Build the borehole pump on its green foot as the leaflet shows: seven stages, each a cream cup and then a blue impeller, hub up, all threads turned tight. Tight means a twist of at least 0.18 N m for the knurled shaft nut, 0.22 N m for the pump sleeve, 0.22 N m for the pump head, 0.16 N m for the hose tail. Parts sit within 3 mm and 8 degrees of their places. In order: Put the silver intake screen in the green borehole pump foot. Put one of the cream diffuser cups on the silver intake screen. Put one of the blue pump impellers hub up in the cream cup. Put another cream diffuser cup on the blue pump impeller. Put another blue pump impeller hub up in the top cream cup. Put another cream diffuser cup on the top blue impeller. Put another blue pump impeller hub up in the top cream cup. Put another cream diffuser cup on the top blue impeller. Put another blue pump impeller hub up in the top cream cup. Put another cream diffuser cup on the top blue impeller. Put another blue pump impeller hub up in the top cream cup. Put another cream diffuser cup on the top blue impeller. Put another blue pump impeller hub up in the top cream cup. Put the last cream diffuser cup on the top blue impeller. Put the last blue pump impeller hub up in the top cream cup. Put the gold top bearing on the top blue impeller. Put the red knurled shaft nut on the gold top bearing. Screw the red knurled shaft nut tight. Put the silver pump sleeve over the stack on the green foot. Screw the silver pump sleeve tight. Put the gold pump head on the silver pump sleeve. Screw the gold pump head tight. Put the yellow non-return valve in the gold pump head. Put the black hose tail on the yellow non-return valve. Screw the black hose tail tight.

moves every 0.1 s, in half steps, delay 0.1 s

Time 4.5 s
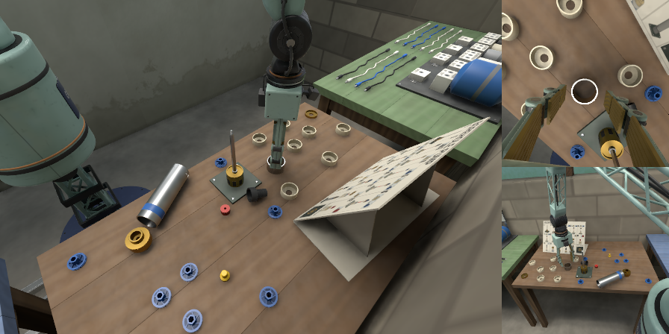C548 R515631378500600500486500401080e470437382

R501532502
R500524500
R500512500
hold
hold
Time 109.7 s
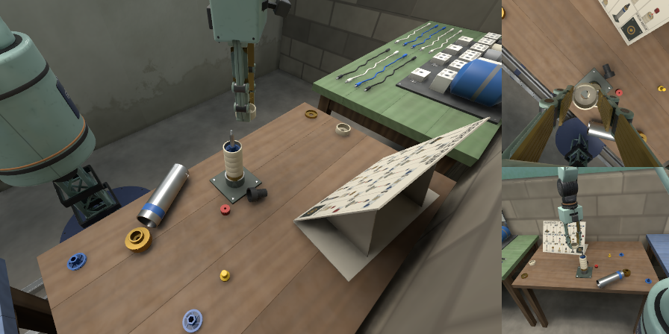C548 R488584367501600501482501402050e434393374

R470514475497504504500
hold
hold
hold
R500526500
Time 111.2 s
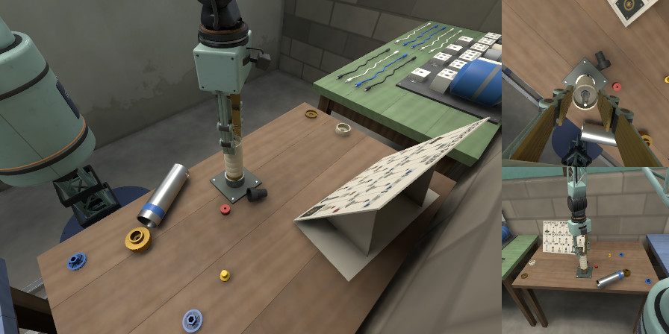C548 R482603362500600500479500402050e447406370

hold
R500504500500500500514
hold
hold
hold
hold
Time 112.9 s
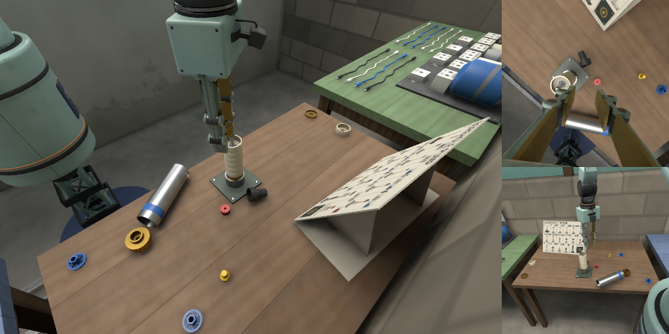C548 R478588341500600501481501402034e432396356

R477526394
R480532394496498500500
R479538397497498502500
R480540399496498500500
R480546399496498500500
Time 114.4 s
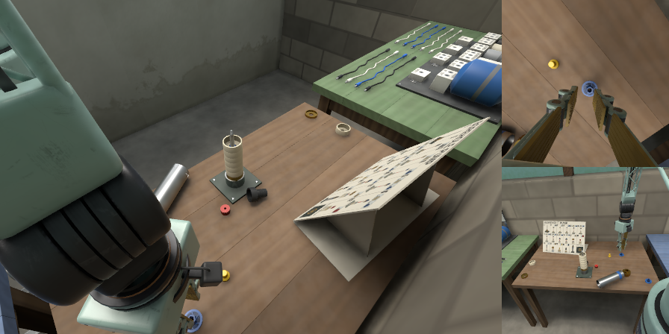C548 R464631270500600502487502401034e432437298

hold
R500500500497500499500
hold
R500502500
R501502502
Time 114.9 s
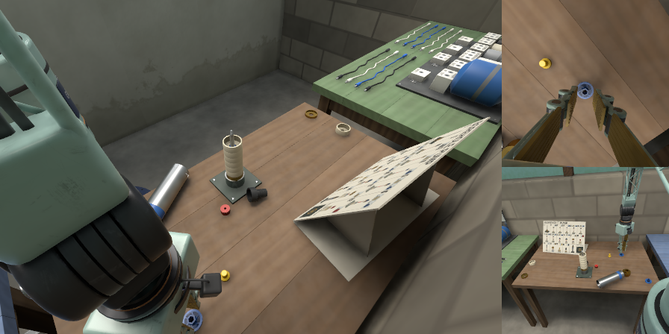C548 R464633269500600500488500401034e433438297

R500516500
R500532500500502500500
R500532500
R502524499
hold
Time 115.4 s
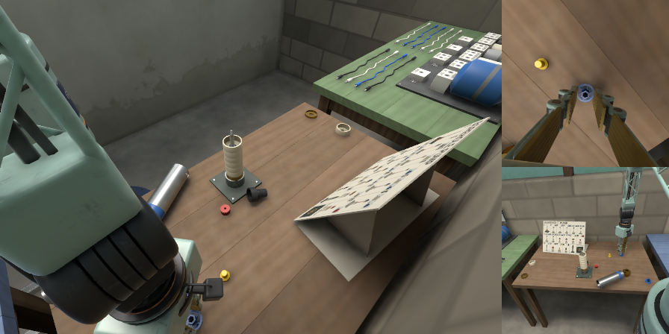C548 R464640269500600500487500401034e435444295

R500504500
hold
R500500500500500500467
hold
hold
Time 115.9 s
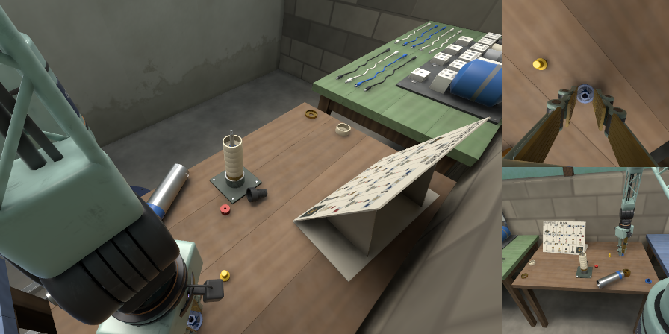C548 R464640269500600500487500401034e435444295

hold
hold
hold
hold
hold
hold
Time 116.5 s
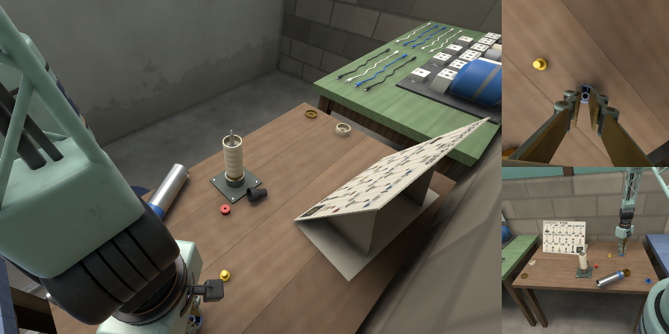C548 R464640269500600500487500401015e435444295

hold
R500468504500498500500
R502434512500496500500
R506412531500494500500
R510416547501492502500
R512418562502492503500
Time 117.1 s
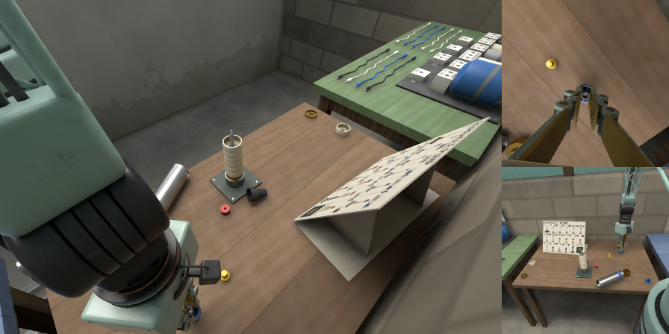C548 R465626273501600499490499400015e432429304

R514420570502492503500
R515428576501490502500
R515432581504490503500
R516434583504492503500
R517436584504492503500
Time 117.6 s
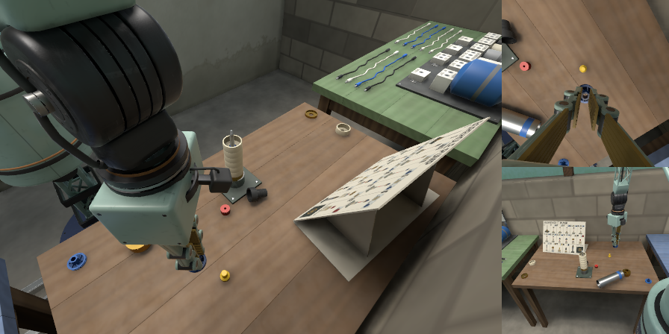C548 R468607291501600498498498400015e431414319

R516440587504492503500
R517444589504492500500
R518448590504490500500
R519450592504490503500
R520458597504492503500
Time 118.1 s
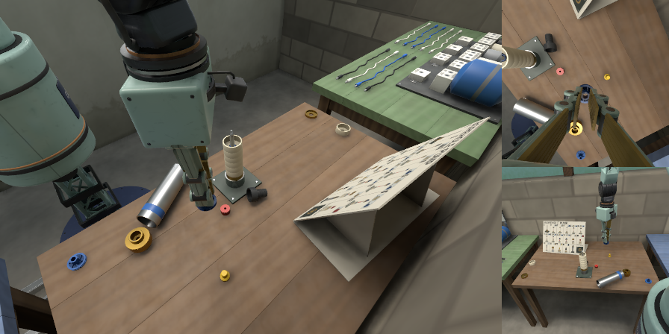C548 R473590317501600498507498400015e428397344

R521464598504492503500
R520472601504490500500
R521482603504490500500
R522496605504492500500
R521506603504492500500
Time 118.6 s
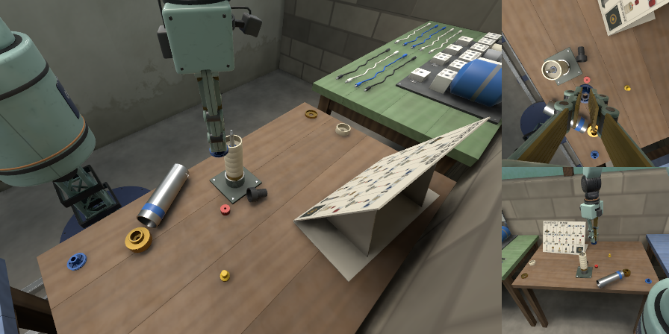C548 R478582341500600498514498401015e428391360

R518518590504492500500
R515522572504494500500
R509516541504496500500
hold
hold
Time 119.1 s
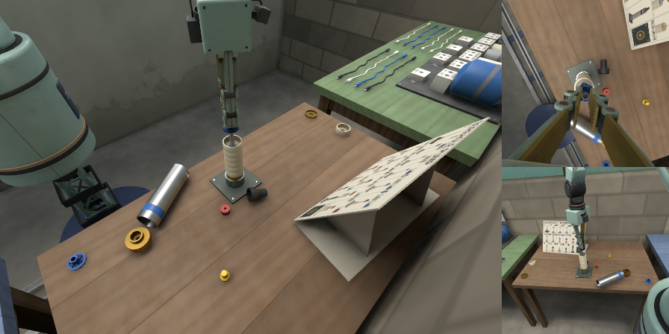C548 R482585362500600499520499402015e434393373

hold
R501518502
R501534502
R500536500
R500526500
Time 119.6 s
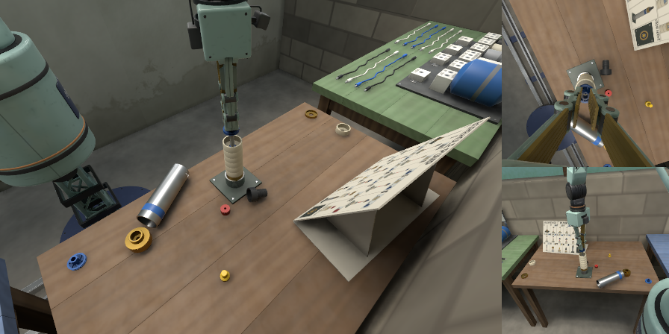C548 R482590363499600500520500402015e438397372

R500522500
R500528500
R500526500
R500522500
R500520500
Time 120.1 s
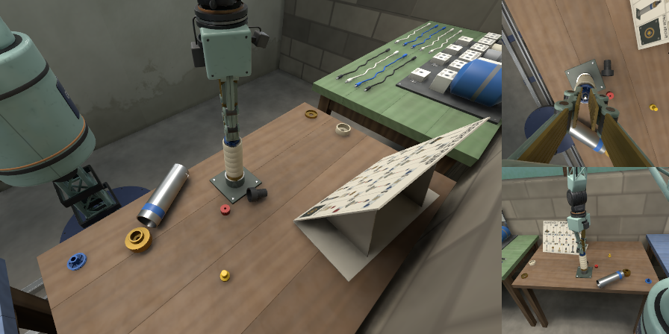C548 R482596362500600500520500402015e442401371

R500518500499498498500
R500510500
hold
hold
R500500500501500502514
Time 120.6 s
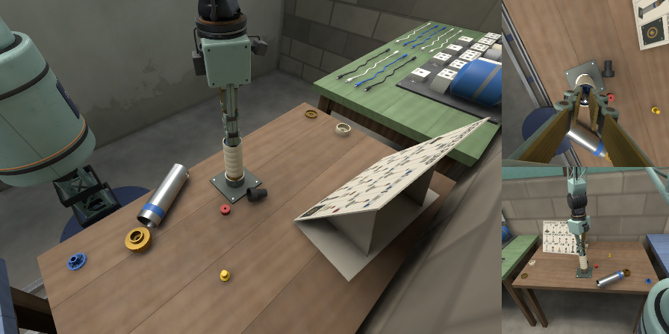C548 R482600362500600500521500402015e444403370

hold
hold
hold
hold
hold
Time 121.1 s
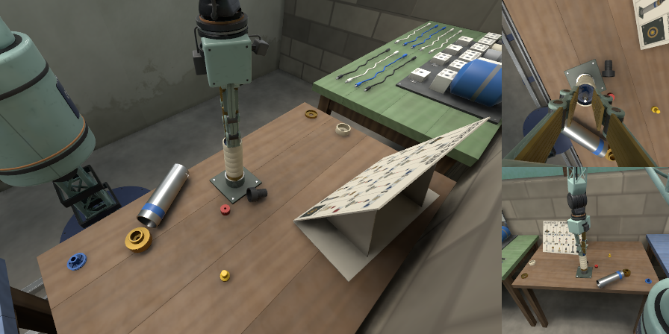C548 R482599362500600500521500402030e444403370

hold
hold
R500470500
R504436503500500500540
R518420513500502500500
R541434525500504500500
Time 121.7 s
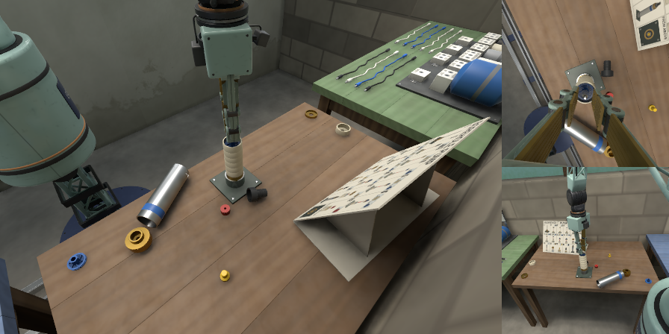C548 R483592363500600500521500402029e439398372

R566462541499506503500
R584488552501508502500
R596510557500508500500
R594518558500508500500
R593520560501508497500
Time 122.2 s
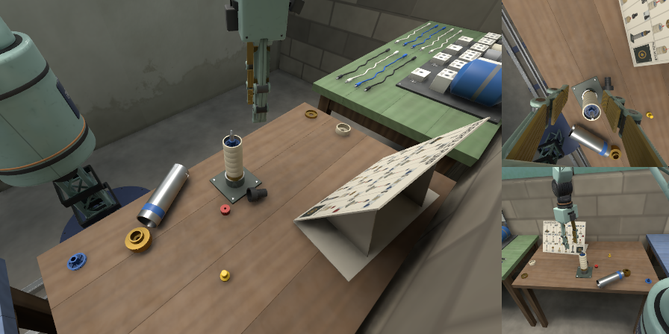C548 R503584375499600499515500401070e443401384

R594524558503508496500
R593528556503508496500
R591532557502508495500
R590536555502508495500
R587538554502508495500
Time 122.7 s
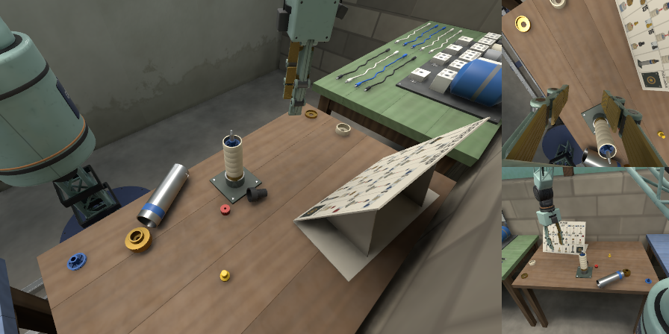C548 R525590389498600499507500400070e454412391

R589542553502508495500
R587546554502508495500
R587548553502508495500
R586552551502508495500
R584554552502508495500
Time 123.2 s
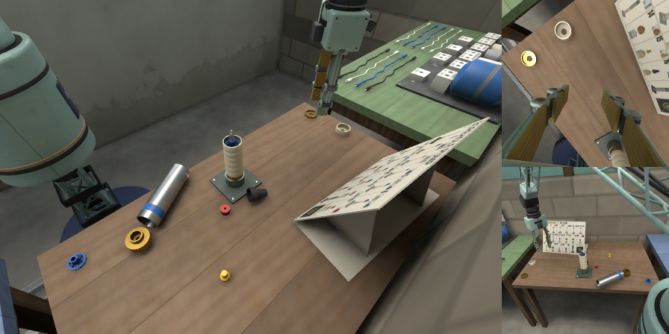C548 R551602404498600499499499400070e470437402

R582558553502508495500
R580562549502508495500
R577566548501508493500
R574572546501508493500
R567576543502508495500
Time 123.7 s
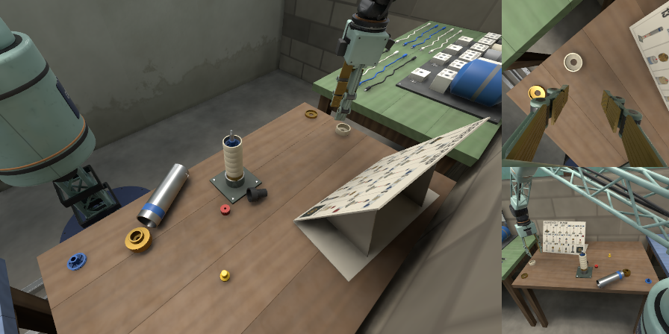C548 R572618418497600499491499400070e482466410

R554576532502506495500
R537570521501506493500
R519542510
R506516503
hold
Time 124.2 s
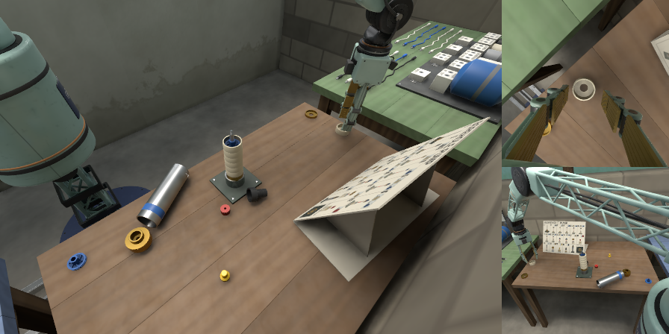C548 R583633424498600499486499401070e486484413

hold
R504522503
R505538504
R504542503
R503528501
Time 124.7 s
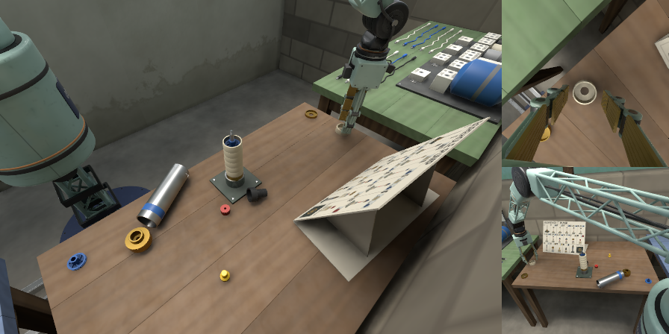C548 R583637424499600500486499401070e487486414

R500514500
hold
hold
R500500500502500499473
hold
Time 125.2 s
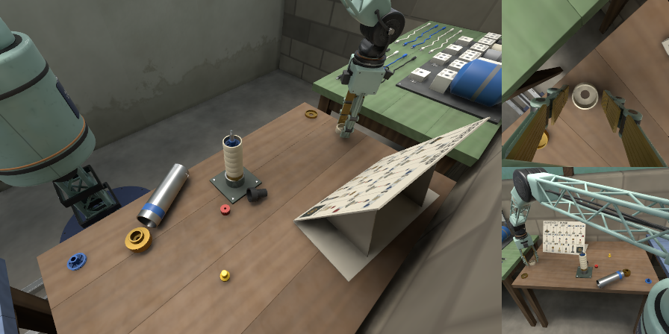C548 R584641425500600500486500401070e487489413

R500500500500500500500
hold
hold
hold
hold
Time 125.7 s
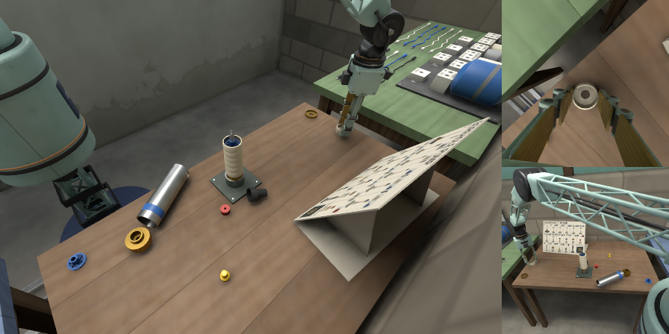C548 R583641424500600500486500401051e487489413

hold
R496468497
R487434493
R470410483
R454416471499502503500
R443420463
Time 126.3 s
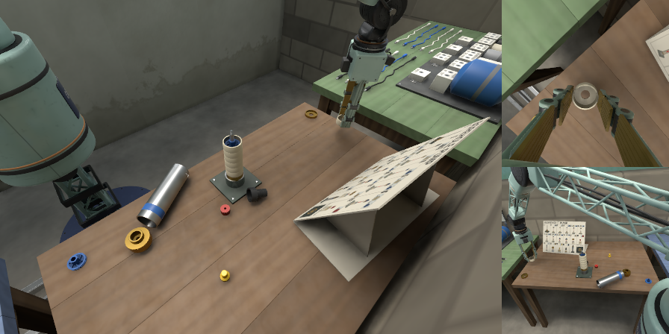C548 R578625421502600500486500401051e483468411

R435422461
R431428458501502506500
R428432458
R426434454499502507500
R426436454
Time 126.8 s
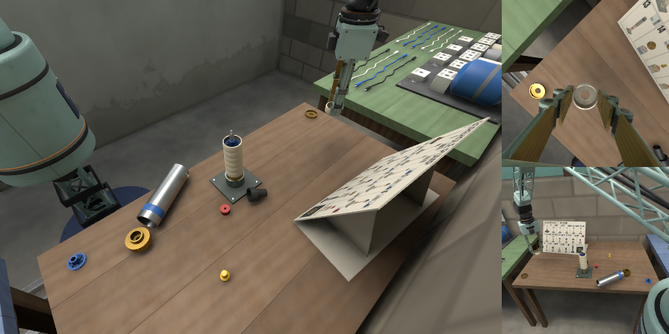C548 R561607411503600501484501401051e474444405

R424440453
R423442452498502505500
R423446452
R420448451499502507500
R419452449
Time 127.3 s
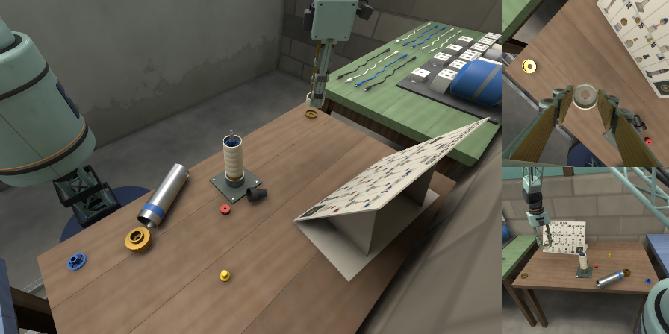C548 R538590396503600501483501402051e457416396

R416454448
R416458448498502505500
R413464447
R413472446498502505500
R412482444
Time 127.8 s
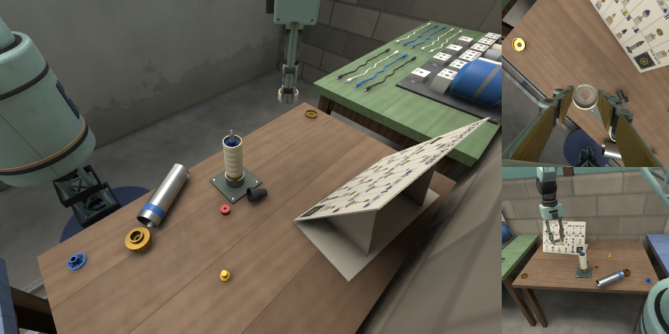C548 R514579382503600501481501402051e442399387

R412494444498502505500
R409504443
R410518445
R413530447498502505500
R429536455
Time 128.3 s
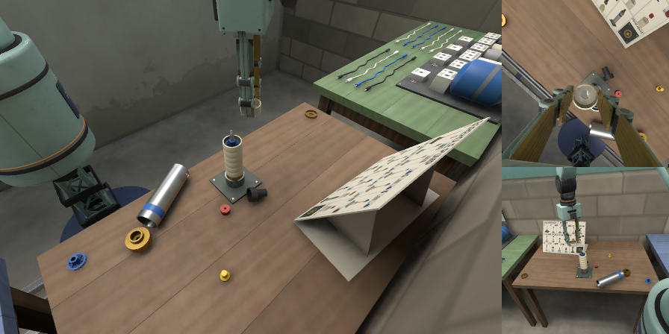C548 R490581367502600501480501402051e434393376

R444536465
R469524481
hold
hold
hold
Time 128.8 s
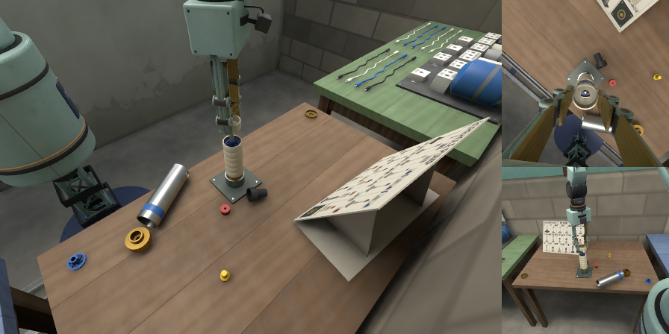C548 R482586363500600500480500402051e435394372

hold
hold
R500526500
R500550500
R502552499
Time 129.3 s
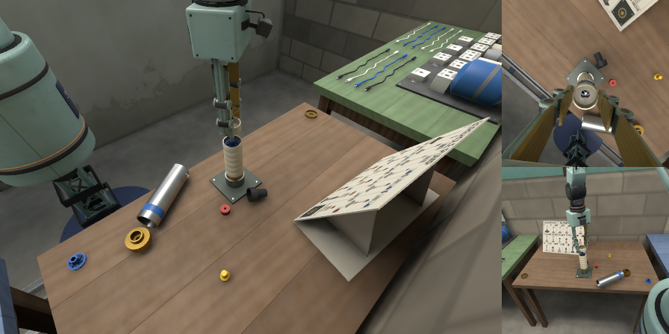C548 R482592362499600500479500402051e439398372

R497534499
R500522500
R500520500
R498512501
hold
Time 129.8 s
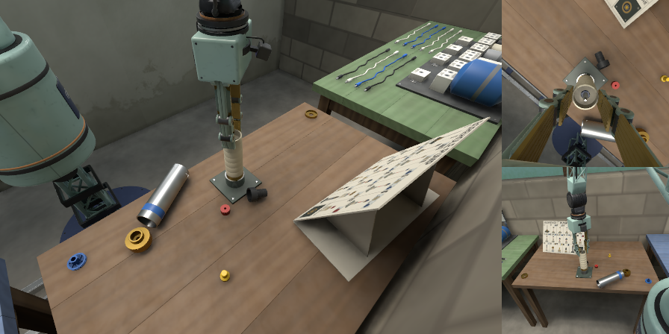C548 R482598362500600500479500402051e443403371

hold
R500502500500500500514
hold
hold
hold
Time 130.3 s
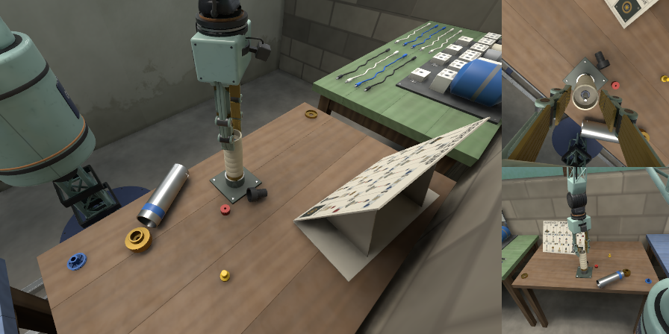C548 R482599362500600500479500402065e443403371

hold
hold
R500466500
R494436497500502500469
R464438477502506503500
R433466453504508507500
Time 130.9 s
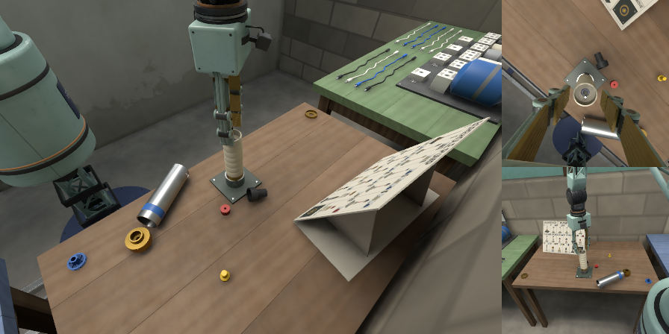C548 R482591362500600500479500402064e438397371

R416490439505510509500
R407502440504510511500
R411514440504510511500
R410518438504512511500
R409520439502512512500
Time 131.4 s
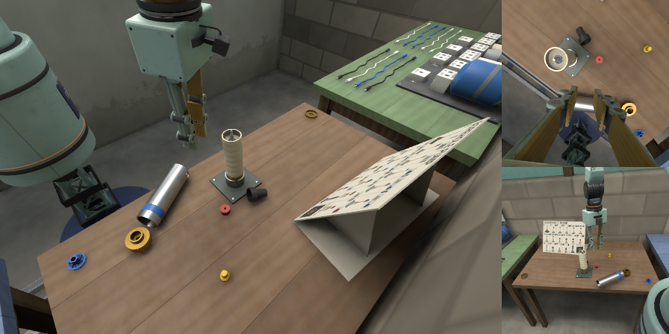C548 R458589346493600505469503405034e428393353

R413526439502510512500
R414530440502510512500
R412532441501510513500
R413536443500510512500
R415538442500510512500
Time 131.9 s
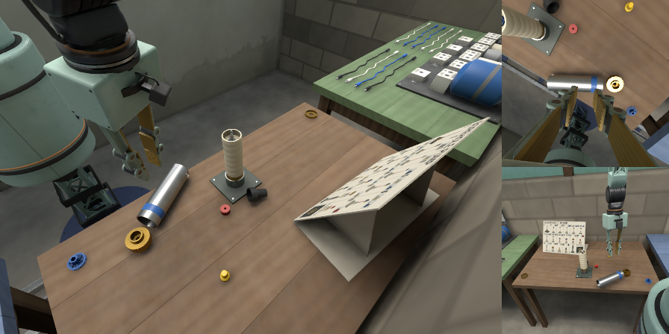C548 R436595331487599510460504408034e424397337

R417542441501510511500
R418544443502510512500
R417548446501510513500
R420552444500510512500
R423556444500510512500
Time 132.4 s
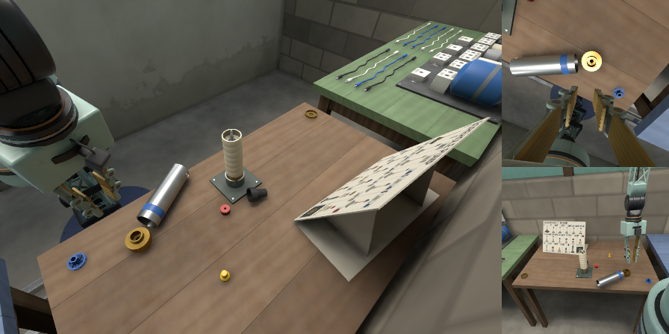C548 R411608314479596516450504414034e418411307

R425558448500508512500
R427564451500508512500
R432570456500510512500
R447570466499508510500
R462562480498506508500
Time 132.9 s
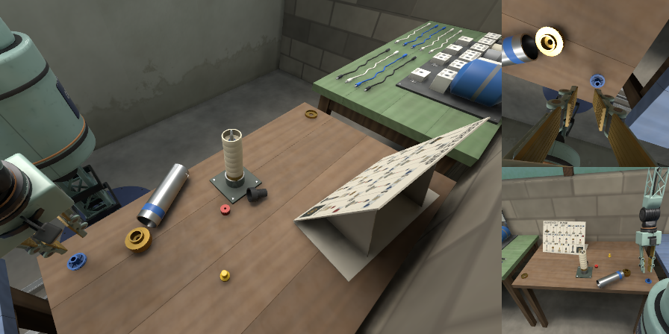C548 R393624302474594522442503419034e412426287

R481538490
hold
hold
hold
R499518503498502501500
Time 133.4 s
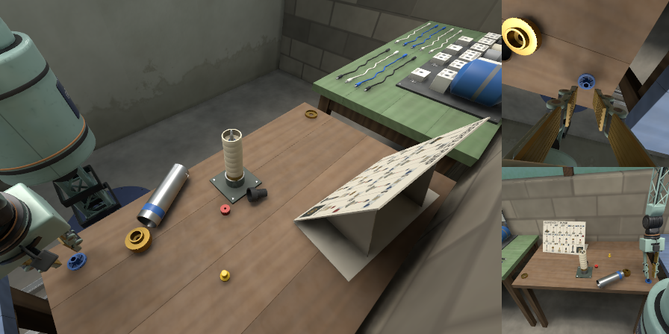C548 R388632299471593522439501420034e412435280

R496532505
R496534505
R497524504500500500500
R498512501
hold
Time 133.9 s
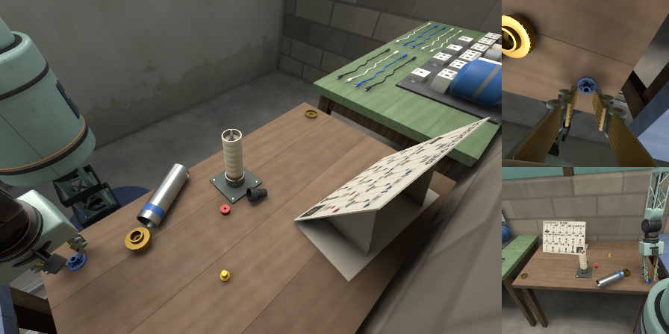C548 R387639301471593523439500421034e414442278

hold
R500500500500500500466
R500500500
hold
hold
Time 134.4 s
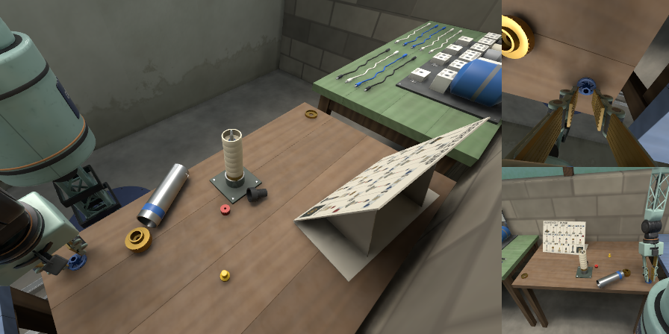C548 R387639300471593523439500421024e414442277

hold
hold
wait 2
R500464500
R504428503500498500500
R519410514500490500500
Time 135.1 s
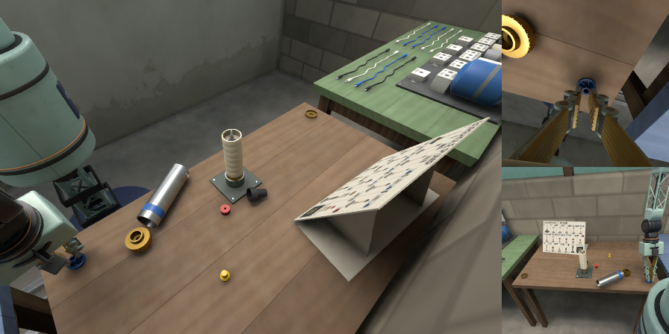C548 R387636300471593523439500421015e413440279

R540412526501484502500
R557418537502480503500
R567424543503478501500
R575432548503478501500
R577436551504480503500
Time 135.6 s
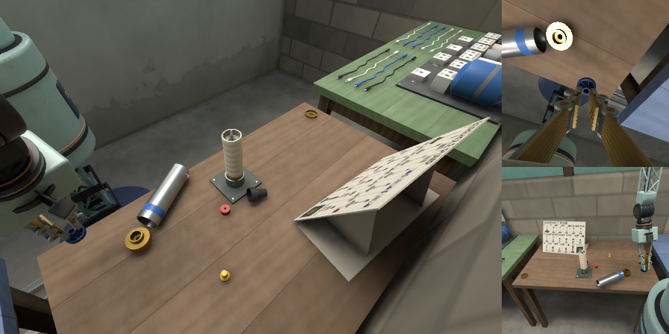C548 R400611309468593516453499412015e420413307

R578442553503480501500
R581446551504480500500
R583446554504480500500
R583448554504480500500
R586452555503480498500
